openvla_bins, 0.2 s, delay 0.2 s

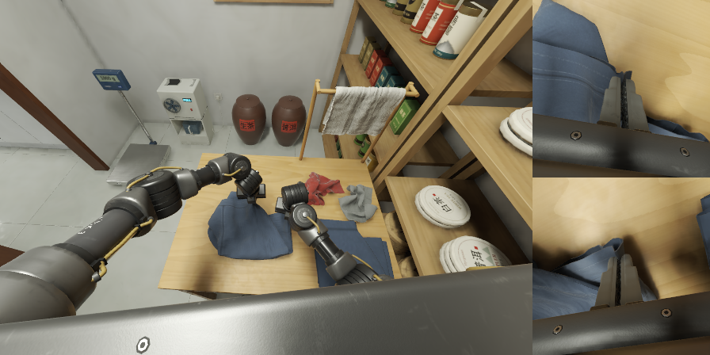R 92 159 814, 0 49 87, 97 20 -11, 2. L -56 90 853, 2 37 93, 100 -5 0, 4. Base. Head -6 54. Camera 1627, 0 -58 -81

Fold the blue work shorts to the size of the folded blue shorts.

127 115 114 140 132 143 1 117 117 115 135 125 112 0 128 128 128 128 128
